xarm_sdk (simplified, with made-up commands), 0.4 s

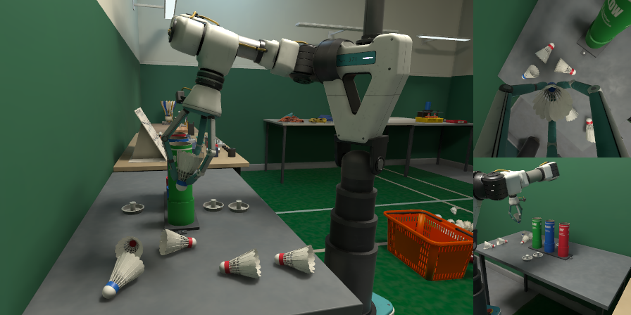R 565 -93 196, 26 -7 -96, -92 29 -27, 22, tips 0 -18 198, 15 8 199, -16 9 199. Base. Camera 876 490 374, -61 -77 -20, -79 62 2
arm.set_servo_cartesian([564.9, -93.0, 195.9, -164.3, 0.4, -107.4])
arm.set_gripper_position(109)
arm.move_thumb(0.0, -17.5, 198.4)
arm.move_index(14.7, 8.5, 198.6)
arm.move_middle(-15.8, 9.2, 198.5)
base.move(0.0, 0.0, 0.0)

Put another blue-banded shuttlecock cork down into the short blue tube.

arm.set_servo_cartesian([524.5, -179.0, 281.3, -172.7, 0.3, -107.4])
arm.set_gripper_position(36)
arm.move_thumb(0.0, -14.2, 197.4)
arm.move_index(10.2, 5.8, 197.4)
arm.move_middle(-11.4, 6.3, 197.3)
base.move(0.0, -0.1, 0.0)
